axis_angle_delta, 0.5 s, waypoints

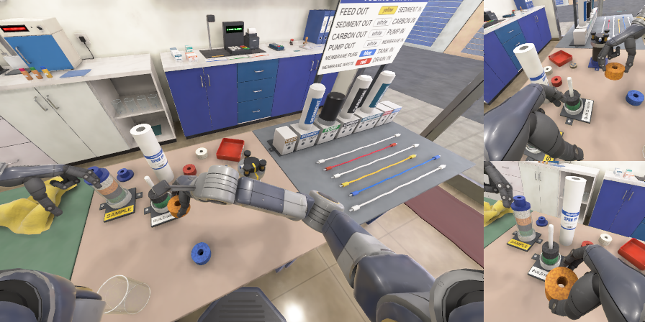R 363 195 1049, -20 44 -87, 91 41 -1, 53, tips 16 12 124, 24 80 125, 7 80 125, -10 43 56, -22 42 51. L 352 456 1104, -22 -39 -89, -86 51 -1, 83, tips 15 2 125, 24 -95 126, 7 -96 126, -10 -40 66, -21 -39 60. Base. Head 0 46. Camera 114 3 1493, 70 0 -72, 0 -100 0

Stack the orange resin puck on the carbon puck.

right position: 9.7 13.3 5.0; rotation: 0.11 -0.01 0.99 5.7; gripper: 3.8; thumb: 0.1 2.4 -0.4; index: -0.1 -1.2 -0.2; middle: 0.0 -1.3 -0.3; ring: 0.0 0.0 0.0; little: 0.1 -0.1 0.1
left position: 0.0 0.0 0.0; rotation: 0.23 0.90 0.37 0.1; gripper: 8.3; thumb: 0.0 0.0 0.0; index: 0.0 0.0 0.0; middle: 0.0 0.0 0.0; ring: 0.0 0.0 0.0; little: 0.0 0.0 -0.1
base: 0.0 0.0 0.0
